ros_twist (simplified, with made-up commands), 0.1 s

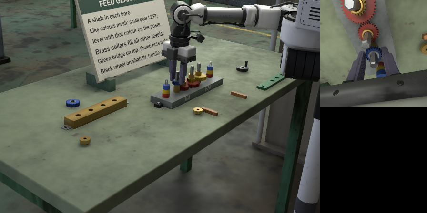R 682 -68 892, 0 1 -100, -100 7 0, 32. Base. Camera -138 1041 1411, 57 -71 -41, -77 -64 4

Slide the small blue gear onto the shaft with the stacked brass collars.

twist: {linear: {x: -0.001, y: 0.001, z: -0.007}, angular: {x: 0.00, y: 0.00, z: 0.00}}
gripper: {position: 0.045}
cmd_vel: {linear: {x: 0.000, y: 0.000}, angular: {z: 0.00}}
